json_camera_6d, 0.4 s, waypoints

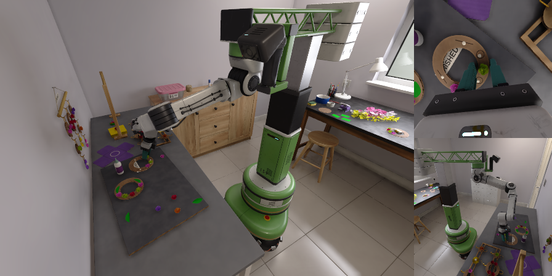R -368 103 1118, -31 77 56, 15 -54 83, 33. Base. Camera 727, -2 -84 -55
{"arm": {"position": [-0.368, 0.103, 1.118], "rotation": [-0.937, -0.344, -0.056, 0.150, -0.542, 0.827], "gripper": 0.033}, "base": [0.000, 0.000, 0.000]}

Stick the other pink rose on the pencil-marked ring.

{"arm": {"position": [-0.330, 0.067, 1.094], "rotation": [-0.938, -0.344, -0.048, 0.158, -0.547, 0.822], "gripper": 0.034}, "base": [0.000, 0.000, 0.000]}
